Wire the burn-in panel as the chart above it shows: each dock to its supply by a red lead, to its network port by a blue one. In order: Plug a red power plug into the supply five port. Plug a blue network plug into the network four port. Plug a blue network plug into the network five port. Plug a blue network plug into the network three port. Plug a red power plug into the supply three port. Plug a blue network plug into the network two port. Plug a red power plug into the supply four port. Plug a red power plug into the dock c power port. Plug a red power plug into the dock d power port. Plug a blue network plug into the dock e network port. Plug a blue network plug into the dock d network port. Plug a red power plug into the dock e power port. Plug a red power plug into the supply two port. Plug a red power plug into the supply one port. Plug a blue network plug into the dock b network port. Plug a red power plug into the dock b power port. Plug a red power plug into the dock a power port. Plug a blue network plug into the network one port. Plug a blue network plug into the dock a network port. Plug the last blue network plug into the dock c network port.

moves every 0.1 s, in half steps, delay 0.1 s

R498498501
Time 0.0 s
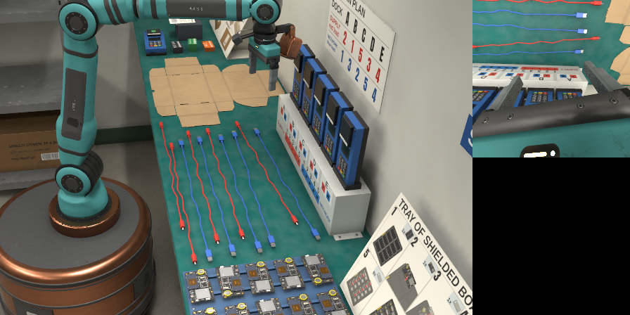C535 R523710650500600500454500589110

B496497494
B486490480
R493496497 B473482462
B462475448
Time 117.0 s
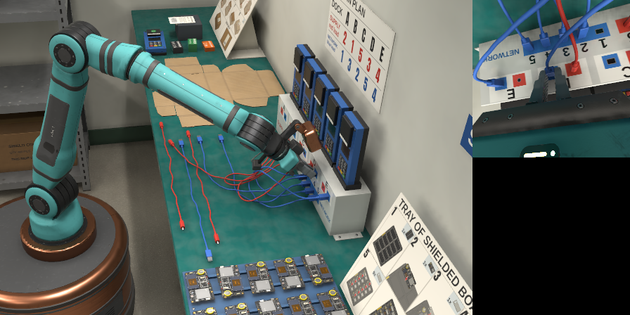C535 R559751590573567516478500598014

hold
hold
R497498502500500500510
R497498502500500500507
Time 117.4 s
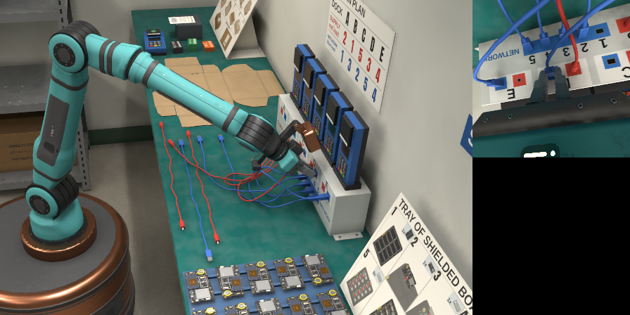C535 R559751590573566516478500598014

hold
hold
R496492501
R490480499
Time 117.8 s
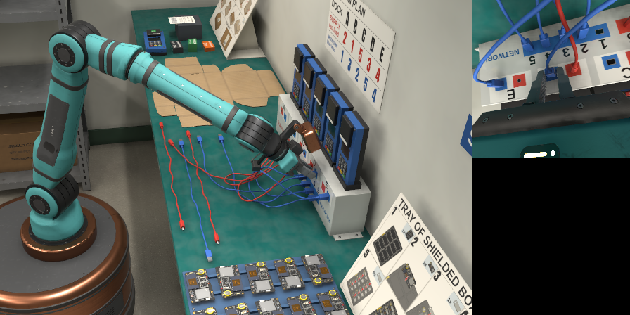C535 R558751590573566516478500598021

R479464502500498500506
R458454516500486500500
R437452532500474500500
R421460547500464500500
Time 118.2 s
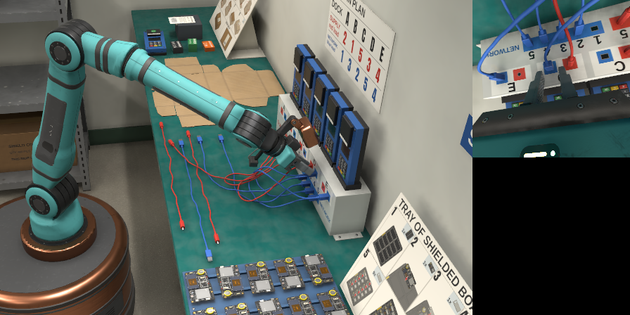C535 R555746590573566518476500597027

R415468556500458500500
R411480561500454500500
R409488562500454500500
R408496563500454500500
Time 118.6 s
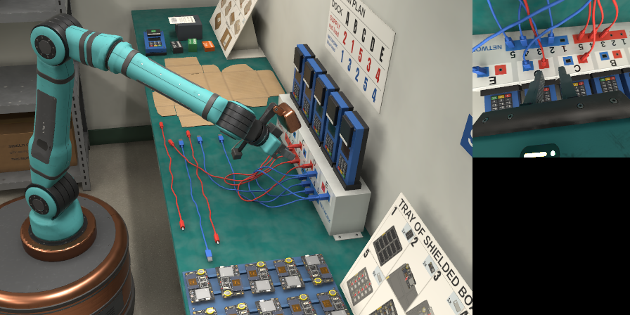C535 R540741600566566535453500588027

R406500564499452503500
R405504567501452502500
R405506567501452502500
R404506565501454502500
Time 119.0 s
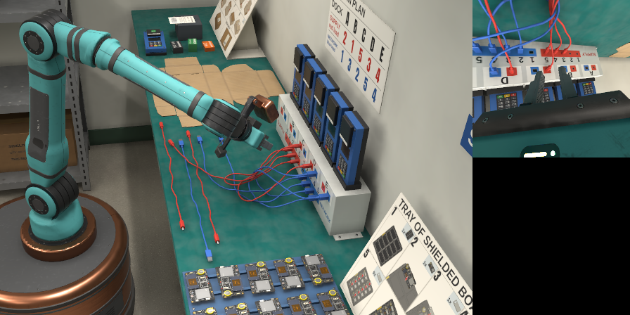C535 R524741611553566552430501571027

R404504565501454502500
R404504565501454502500
R404506565500452500500
R403506564500452500500
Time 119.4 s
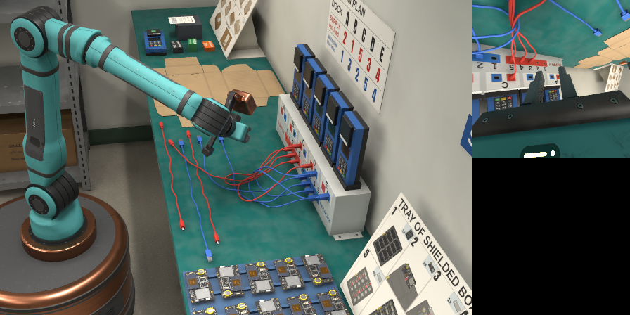C535 R507742623537566565413500549027

R403506564501452502500
R403504564499452503500
R403506564499452503500
R403506564500454500500
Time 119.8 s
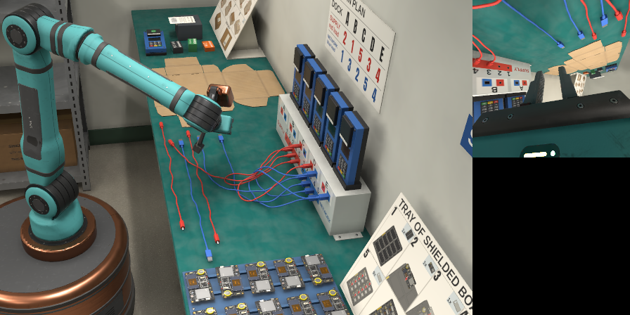C535 R489744634516566573402500521027

R403506564501454502500
R406510562501454502500
R410516559499454503500
R416530555500454500500
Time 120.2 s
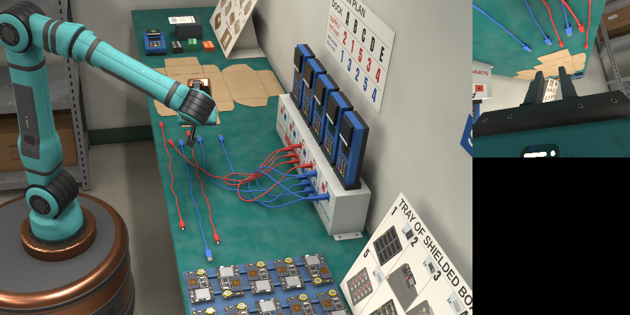C535 R472745646495567574400500493027

R424546548500456500500
R435562540500458500500
R444572535499462503500
R457568529499470503500
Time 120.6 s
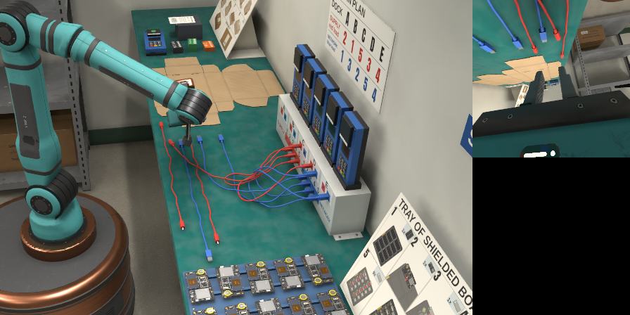C535 R458753655475567570406501466027

R468552521500478500500
R481528510500486500500
hold
hold
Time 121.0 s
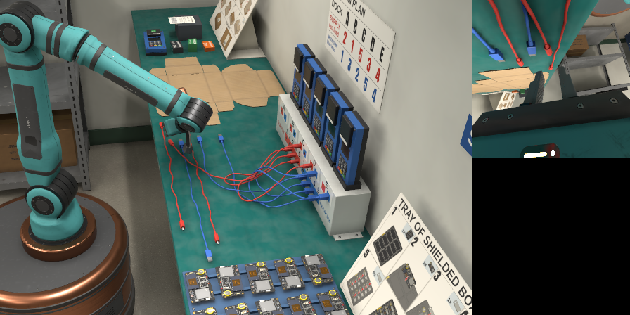C535 R452763659464567565413500451027

hold
R498512504500502500491
R496526508500504500500
R493542512500504500500
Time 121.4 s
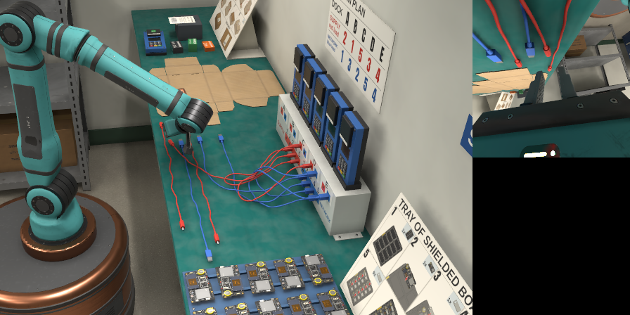C535 R452764659463566565413500451018

R492546513500504500500
R492546510
R494536506499502498500
R495520503
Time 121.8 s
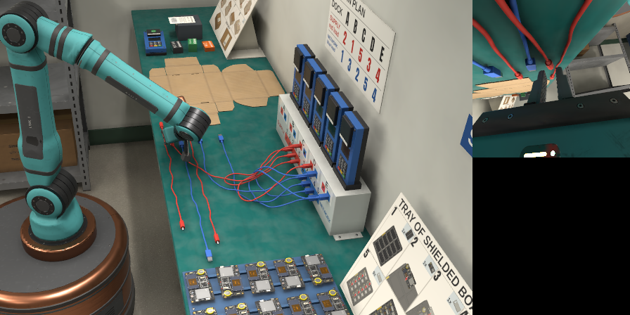C535 R451772661464566566412499453018

hold
R498500501
hold
R500498500500500500482
hold
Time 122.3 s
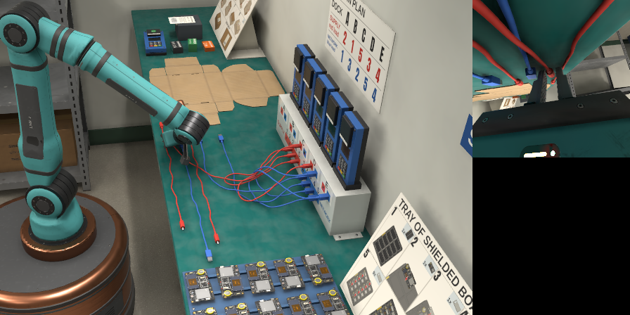C535 R451775661465567566412500453018

R498498501
hold
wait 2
R501480497500504500500
R504462492500508500500
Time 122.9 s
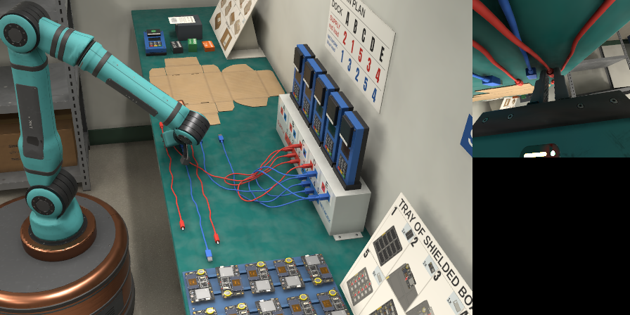C535 R451775661465567566412500453011

R514434481500518500500
R527414472500526500500
R541402461500534500500
R553400453502540499500
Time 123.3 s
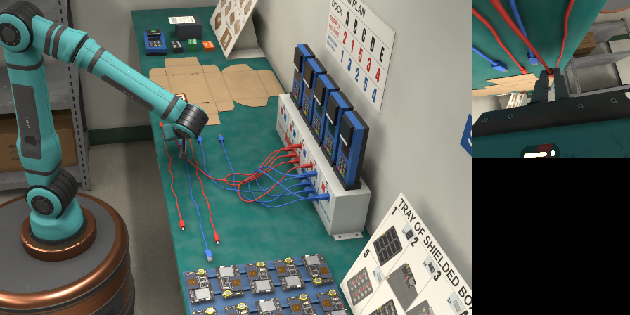C535 R453765658471567569407499462011

R561404448502544499500
R565410445500544500500
R569424441499544498500
R574442434499544498500
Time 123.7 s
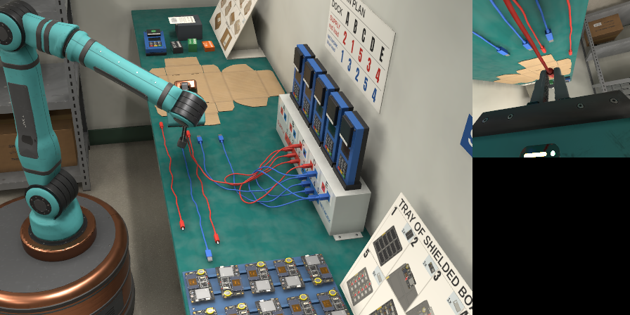C535 R464748649490566574401499487011

R584464428501546497500
R591480421500546500500
R596492417500544500500
R597496415499544498500
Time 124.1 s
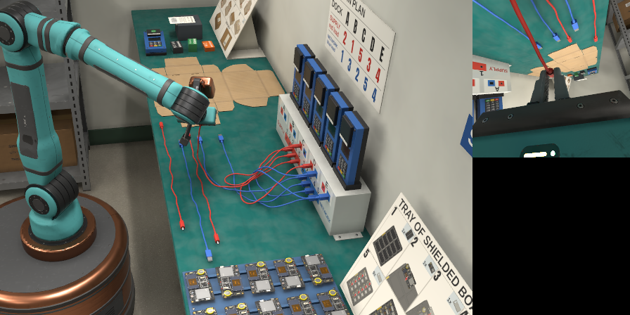C535 R479740636511567574401500516011

R597500415499546498500
R597500415499546498500
R597500415499546498500
R597500415499544498500
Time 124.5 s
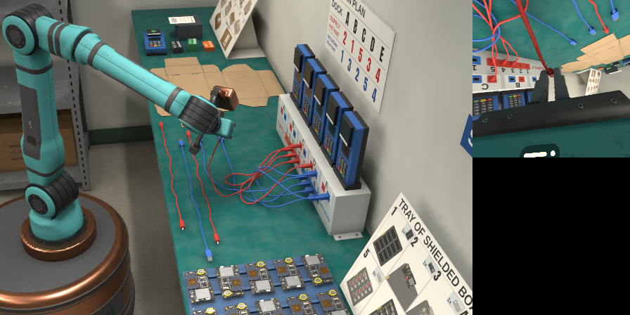C535 R497739620531567568409499542011

R596498413499546498500
R596500413499546498500
R597498415499546498500
R597500415499544498500
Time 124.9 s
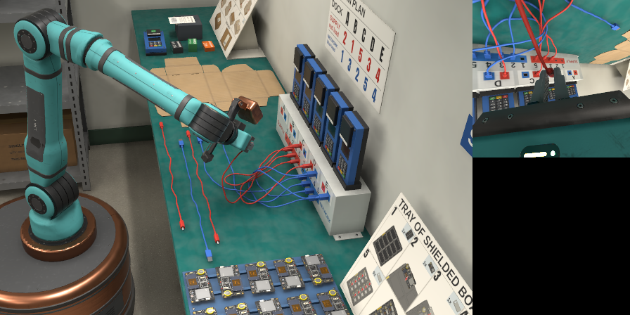C535 R515739604549567557425499566011

R597500415499546498500
R598502412499546498500
R596512413497546499500
R595522416497544499500
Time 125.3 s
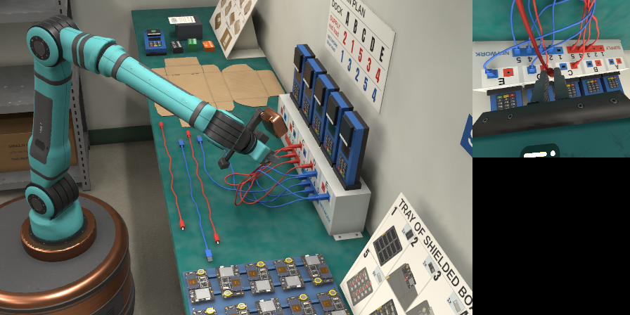C535 R533740588562567541446499584011

R589538427497540499500
R581546442498536497500
R563548468498530497500
R541540490499522498500
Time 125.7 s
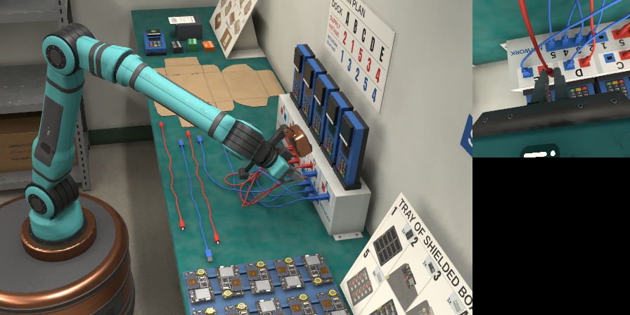C535 R550746574570567524469499595011

R521524503
R507510503497506499500
hold
hold
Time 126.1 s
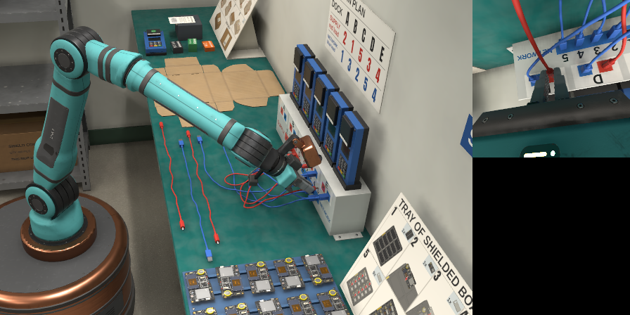C535 R556751572573567516478500598011

hold
R503496505
R510496508
R515496509
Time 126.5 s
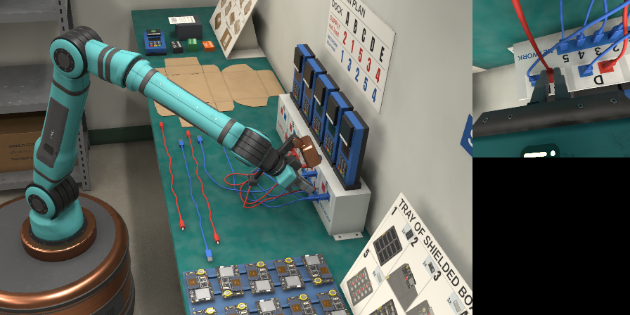C535 R556752572573567515479500598011

R517496508
R518496505
R518498505
R518498505
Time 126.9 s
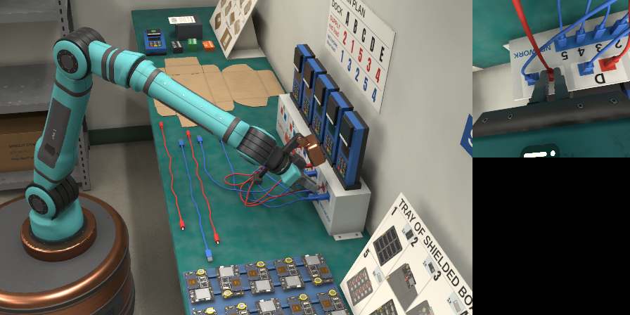C535 R559751574573567515479500598011

R520498508
R517498508502500499500
hold
R508498504
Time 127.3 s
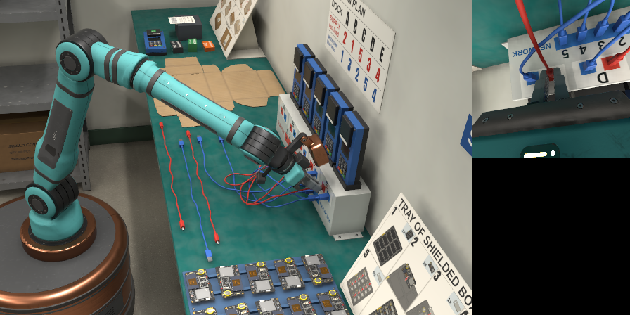C535 R562751574572568515479500598011

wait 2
R503498505
R501498504
R498498504
R495498503
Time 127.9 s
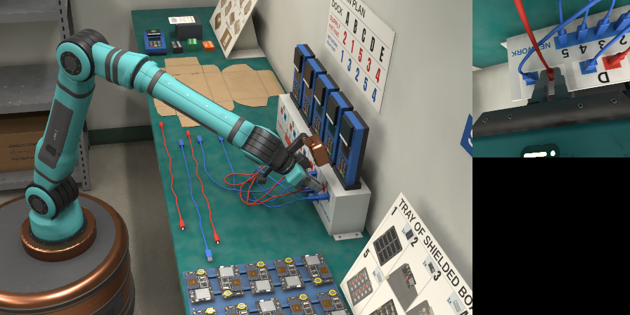C535 R562751574573567515479500598011

hold
hold
R495496503500498500510
hold
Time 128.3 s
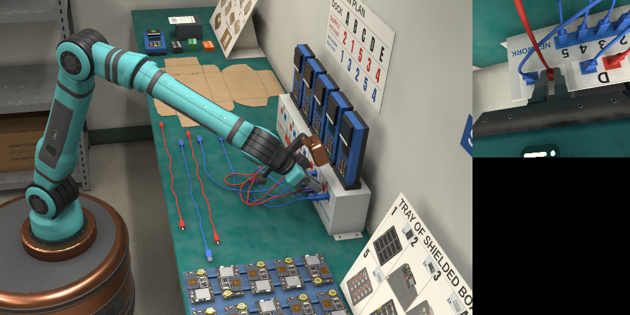C535 R562751574573567515480500598011

R497496502
hold
R497494499
R490482499
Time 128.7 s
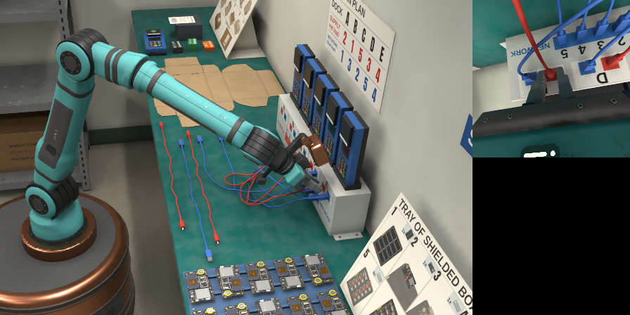C535 R561751574573567516479500598021

R478466503500498500506
R458452523500488500500
R435448547500476500500
R419454573500466500500
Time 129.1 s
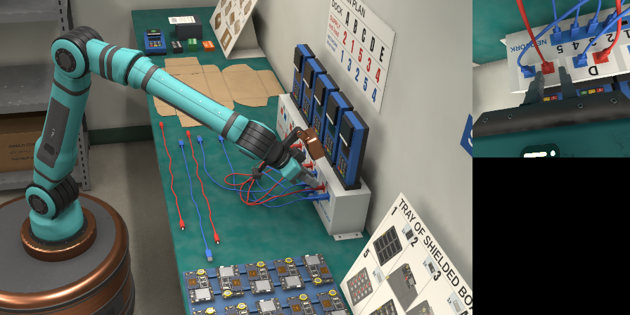C535 R557746576572567519475500597027

R410464588500460500500
R408480597500456500500
R407492602501454502500
R407502602501456502500
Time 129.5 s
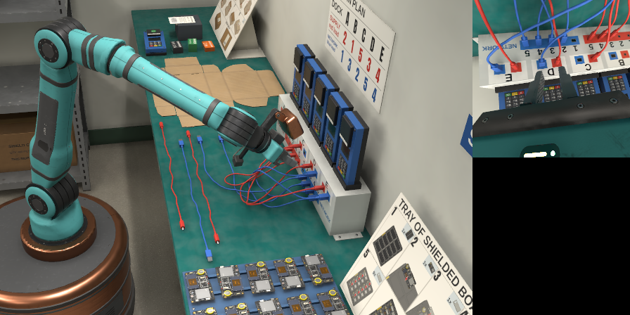C535 R541740591566567535452501588027

R405504603501456502500
R404506601501456502500
R404506601501456502500
R405506603501456502500
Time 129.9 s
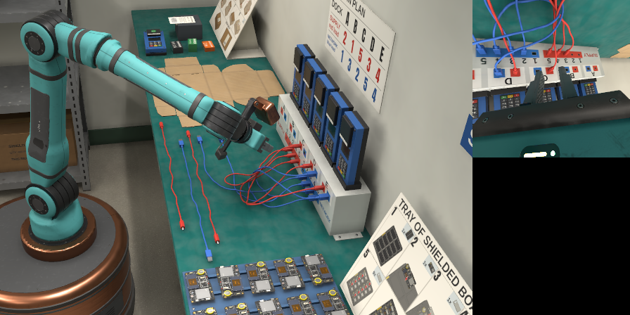C535 R524741610553567552430500572027

R405506603501456502500
R404506601500456500500
R404506601500456500500
R404506601501456502500
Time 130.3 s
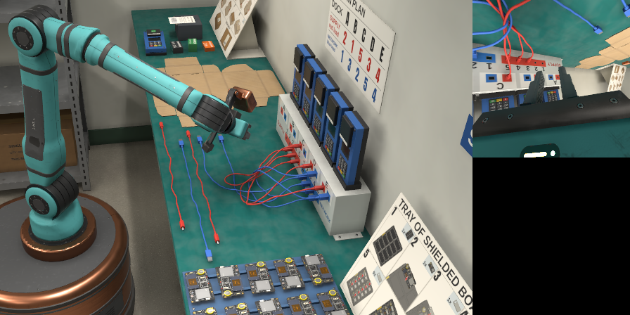C535 R507743628538567564414501550027

R406506600501456502500
R406508600501456502500
R403508600501456502500
R405510599501456502500
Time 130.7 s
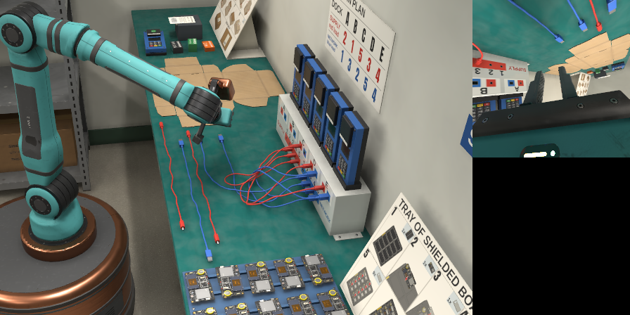C535 R490744646519567572403501525027

R407514595501458502500
R415532589501458502500
R423548579501460502500
R436568563501464502500
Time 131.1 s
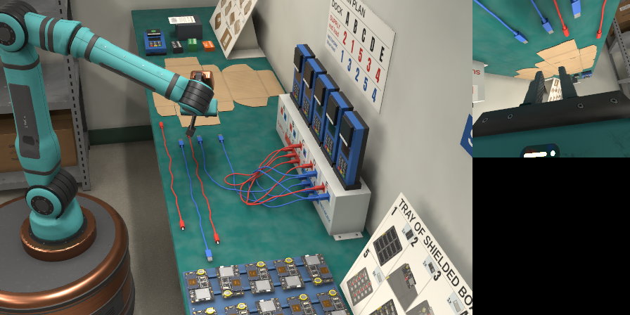C535 R474748663500567574400500500027

R449574550501468502500
R462568537500476500500
R473552528500482500500
R483526514500490500500
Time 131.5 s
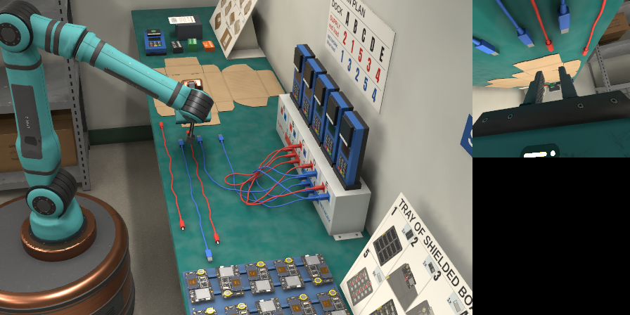C535 R466761672486567573402500481027

R492510505
hold
hold
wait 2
R498510504
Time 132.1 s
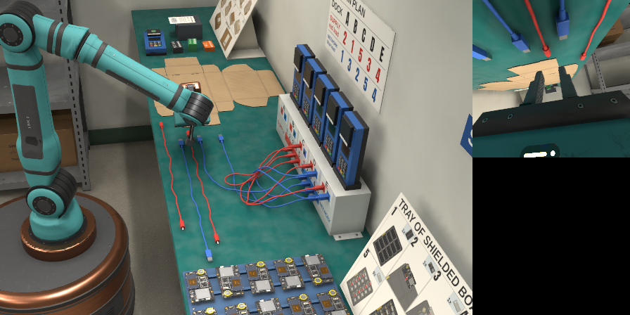C535 R464764673483567573402500478027

R498524508500502500500
R498540511
R498548511500502500500
R497546509
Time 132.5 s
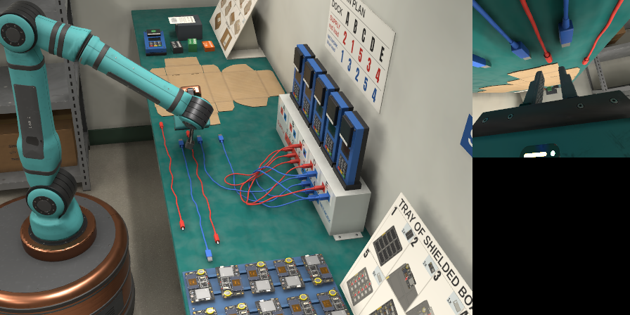C535 R464769675484567573402500479027

R497536507
R498520504
hold
hold
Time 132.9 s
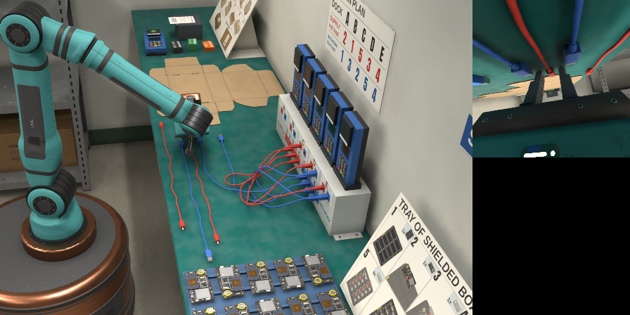C535 R464775676484567573402500479027

R497498499500500500473
hold
hold
hold
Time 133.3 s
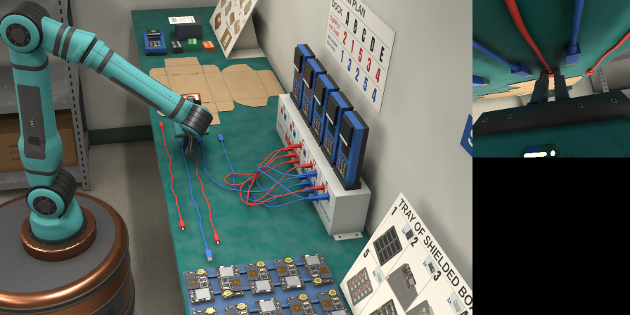C535 R464775676484567573402500479011

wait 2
R501480497500506500500
R503462493500512500500
R515438486499522498500
R528428481499530498500
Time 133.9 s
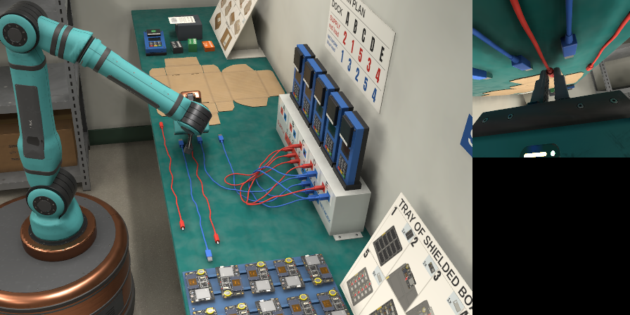C535 R465771675488567574401499484011

R548428478502538499500
R559434478502542499500
R566438476502546499500
R567440478499546498500
